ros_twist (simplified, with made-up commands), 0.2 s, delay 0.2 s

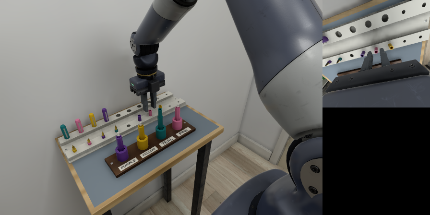R 571 -56 39, -1 0 -100, 1 -100 0, 23. Base. Camera 81 258 434, 66 -49 -57, -61 -79 -3

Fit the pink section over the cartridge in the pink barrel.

twist: {linear: {x: -0.001, y: 0.001, z: -0.014}, angular: {x: 0.00, y: 0.00, z: 0.00}}
gripper: {position: 0.023}
cmd_vel: {linear: {x: 0.000, y: 0.000}, angular: {z: 0.00}}
